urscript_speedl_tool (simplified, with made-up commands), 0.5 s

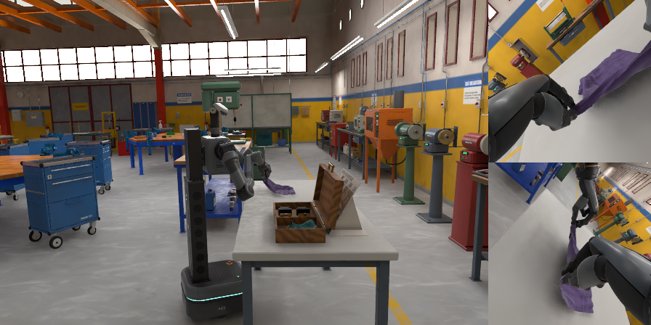R 135 520 2584, 18 98 1, 31 -7 95, 0, tips 15 42 124, 24 51 125, 6 52 125, -14 42 56. L 162 528 2800, 17 99 -2, -98 17 10, 0, tips 20 -44 121, 25 -59 125, 6 -51 123, -14 -43 56. Base. Camera 1429, 0 15 99, 100 3 0

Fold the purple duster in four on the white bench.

right: speedl(in_tool([0.080, -0.021, 0.031, 0.05, 0.08, -0.01]), a=5)
right: rq_move(255)
right: set_thumb([0.000, 0.000, 0.000])
right: set_index([0.000, 0.000, 0.000])
right: set_middle([0.000, 0.000, 0.000])
right: set_ring([0.000, 0.000, 0.000])
left: speedl(in_tool([0.003, 0.080, 0.033, -0.11, 0.00, -0.02]), a=5)
left: rq_move(255)
left: set_thumb([0.000, 0.000, 0.000])
left: set_index([0.000, 0.000, 0.000])
left: set_middle([0.000, 0.000, 0.000])
left: set_ring([0.000, 0.000, 0.000])
set_base([0.000, 0.000, 0.000])
